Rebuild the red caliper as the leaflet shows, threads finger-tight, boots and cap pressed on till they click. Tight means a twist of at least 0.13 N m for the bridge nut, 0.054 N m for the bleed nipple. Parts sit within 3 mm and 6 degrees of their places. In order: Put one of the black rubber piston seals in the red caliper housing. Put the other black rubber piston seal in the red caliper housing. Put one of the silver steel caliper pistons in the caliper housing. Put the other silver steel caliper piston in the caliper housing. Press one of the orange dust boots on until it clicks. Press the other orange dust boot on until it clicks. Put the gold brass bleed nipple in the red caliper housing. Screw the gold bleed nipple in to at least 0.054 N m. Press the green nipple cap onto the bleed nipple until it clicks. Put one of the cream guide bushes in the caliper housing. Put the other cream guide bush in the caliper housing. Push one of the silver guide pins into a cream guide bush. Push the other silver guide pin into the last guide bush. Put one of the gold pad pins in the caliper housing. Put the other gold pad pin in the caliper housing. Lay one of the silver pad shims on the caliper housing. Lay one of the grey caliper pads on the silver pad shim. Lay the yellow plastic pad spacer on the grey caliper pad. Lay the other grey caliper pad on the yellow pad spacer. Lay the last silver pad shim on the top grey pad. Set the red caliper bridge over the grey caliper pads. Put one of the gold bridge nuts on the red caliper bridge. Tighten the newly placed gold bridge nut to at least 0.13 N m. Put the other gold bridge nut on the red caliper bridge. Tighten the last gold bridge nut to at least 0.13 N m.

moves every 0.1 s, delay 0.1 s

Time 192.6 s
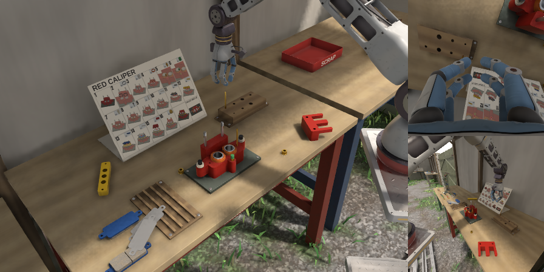C538 R508682575500600499447499415016t518484647i518516647m482517647r482484647e567573517

R496536529501502500500
R497533515
R498524506
R499512501
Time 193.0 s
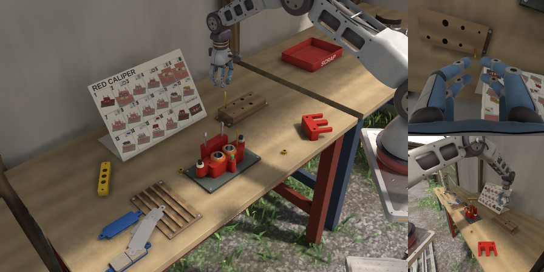C538 R507695589500600499444500417016t518484647i518516647m482517647r482484647e564591527

hold
hold
hold
R500509499
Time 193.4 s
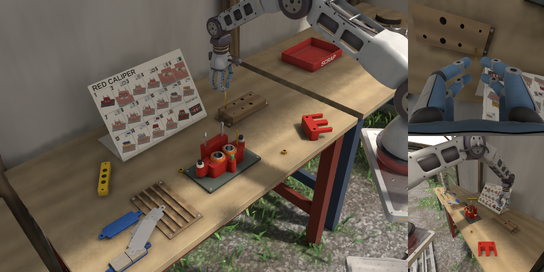C538 R507698589500600500444500417016t518484647i518516647m482517647r482484647e564592527

R500518499
R500520500
R500515500
R500509500
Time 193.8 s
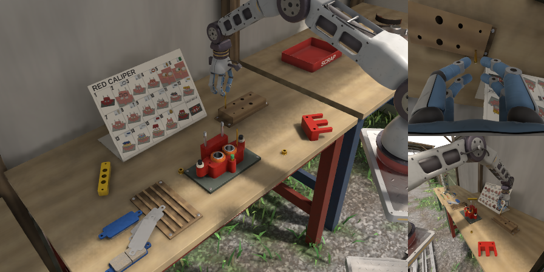C538 R507704589500600500444500417016t518484647i518516647m482517647r482484647e563595528

hold
R500500500
Rt500503500i500498500m500497500r500503500
Rt500506500i500495500m500494500r500506500
Ri500495500m500494500
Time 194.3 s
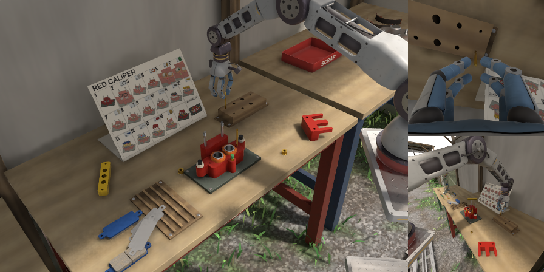C538 R507706589500600500444500417015t518484647i518516647m482516647r482484647e562597528

Rt500506500i500495500m500493500r500506500
Rt500506500i500495500m500493500r500506500
Rt500506500i500495500m500493500r500506500
Rt500503498i500496498m500496498r500504498
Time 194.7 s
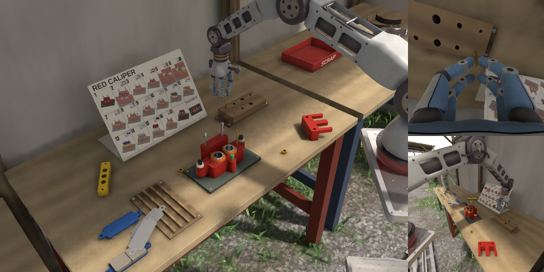C538 R507706589500600500444500417004t518491647i518511647m482509647r482491647e562597528

Rt500504497i500491496m500494496r500506496
hold
Rt500507498i500490497m500492497r500508497
Rt500507498i500491497
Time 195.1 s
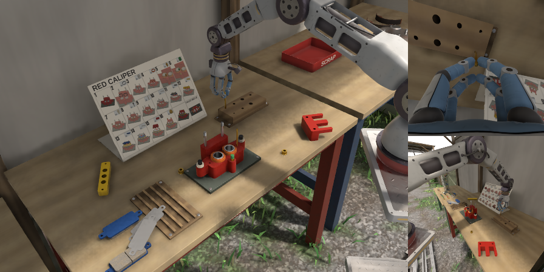C538 R507706589500600500444500417002t518492647i518510647m482506646r482494646e562597528

hold
hold
R500490500t500508496i500489495m500491496r500509496
R500479500t500512495i500483492m500485493r500515493
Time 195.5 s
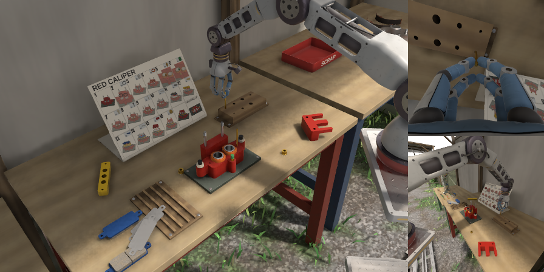C538 R507706589500600500444500417001t518492647i518510647m482506647r482494647e562597528

R500469500t500514493i500479490m500482491r500518491
R500465497t500514493m500482490
R498458487500498500500
R496457474500496500500
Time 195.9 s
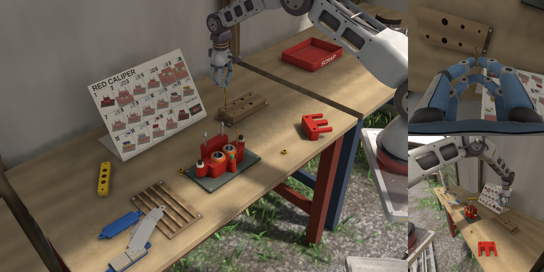C538 R507692588500600500444500417000t518493647i518509647m482505646r482494646e564590526

R493468458500495500500
R491482446500494499500
R490492440499493499500
R490496439499492500500
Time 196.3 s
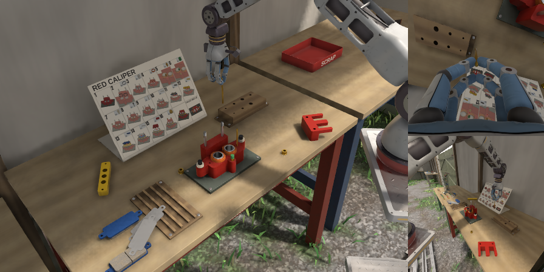C538 R502681569500600501452501413000t518493647i518509647m482505646r482494646e565574515

R491498439500492500500
R491497439500493500500
R490497439499493500500
R490498439499492500500
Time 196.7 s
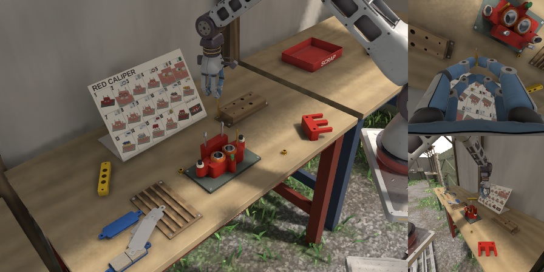C538 R498679543500600501462500408000t518493647i518509647m482505646r482494646e563564501

R490498439499492500500
R491498439500493500500
R490499439500493500500
R491503441499493500500
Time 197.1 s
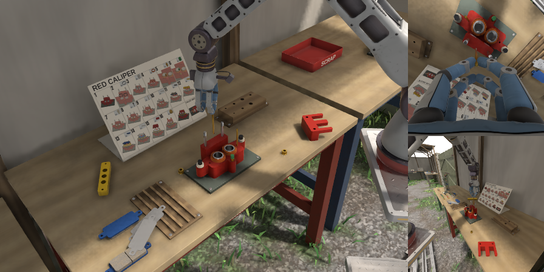C538 R492679516500600501472501404000t518493647i518509647m482505646r482494646e561559487

R492516452499494500500
R494527466499496500500
R497528481500498500500
R500522493500499500500
